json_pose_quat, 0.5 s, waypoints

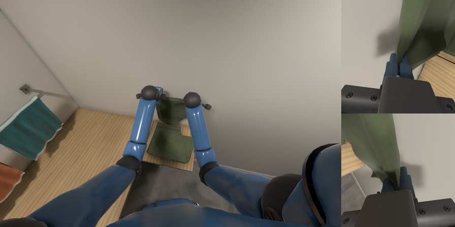R 639 -214 956, 63 -24 -74, 70 -26 67, 11. L 689 -32 972, 62 -23 -75, -71 25 -66, 7. Base. Head -8 52. Camera 105 -11 1555, 61 -9 -79, -14 -99 0
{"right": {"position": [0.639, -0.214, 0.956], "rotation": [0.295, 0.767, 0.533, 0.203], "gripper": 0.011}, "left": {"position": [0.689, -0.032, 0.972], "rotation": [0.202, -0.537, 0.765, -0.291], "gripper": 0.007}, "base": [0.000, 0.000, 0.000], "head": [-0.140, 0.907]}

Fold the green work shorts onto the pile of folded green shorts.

{"right": {"position": [0.641, -0.217, 0.941], "rotation": [0.289, 0.767, 0.535, 0.206], "gripper": 0.006}, "left": {"position": [0.692, -0.033, 0.957], "rotation": [0.200, -0.538, 0.765, -0.291], "gripper": 0.005}, "base": [0.001, 0.000, 0.000]}
